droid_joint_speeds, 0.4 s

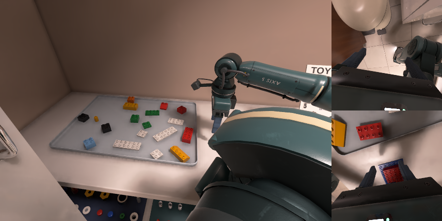R joints 92 118 -87 124 -88 95 -21, 221 -501 849, -1 0 -100, 46 -89 0, 63. L joints -46 14 -2 125 1 -80 -161, 133 283 528, 0 13 -99, 13 -98 -13, 110. Torso joints 263. Base. Head -50 36. Camera 86 -67 1207, 52 -62 -58, -77 -64 0

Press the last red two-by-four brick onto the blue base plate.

[-0.05, -0.64, -0.06, 0.02, -0.03, -0.09, 0.79, 0.43, 0.00, 0.00, 0.00, 0.01, 0.00, 0.00, 0.00, 0.00, -0.001, 0.000, 0.000, 0.000, 0.00, 0.00]
